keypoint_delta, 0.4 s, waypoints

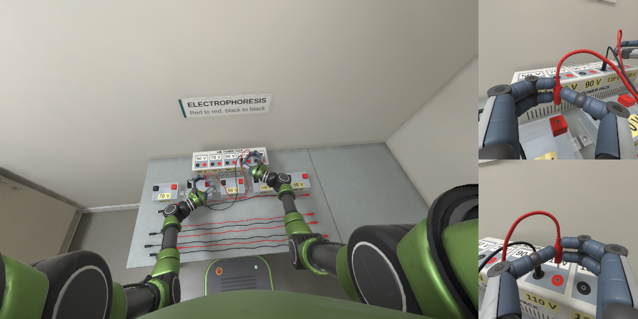R 51 786 550, -40 0 92, 91 -9 40, 6, tips 0 -11 128, 12 12 131, -12 11 131. L -170 822 432, 26 0 97, 96 10 -26, 6, tips 0 11 126, 12 -12 130, -12 -12 131. Base. Camera 1775, 0 84 55, 100 0 0

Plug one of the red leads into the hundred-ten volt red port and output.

R500515499505501502495502497t500503499i500496498m500496498 L500515499495501502506502499t500499500i500503499m500504498 B499500500
